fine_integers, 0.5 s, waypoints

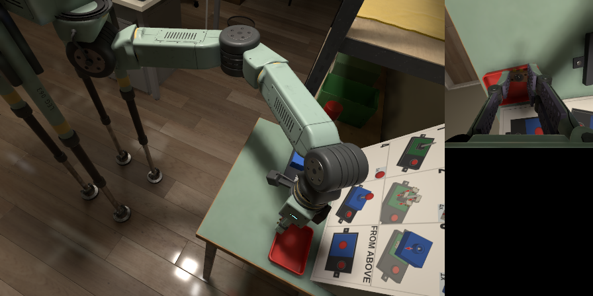R 829 -85 70, -2 -1 -100, 17 99 -1, 27. Base. Camera 757 -349 617, -23 55 -80, 87 49 8
82923,-8483,7006,-2631,-31161,149,2695,0,0,0

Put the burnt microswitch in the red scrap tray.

87573,-10366,5675,21,-31383,87,30,5,-8,-4
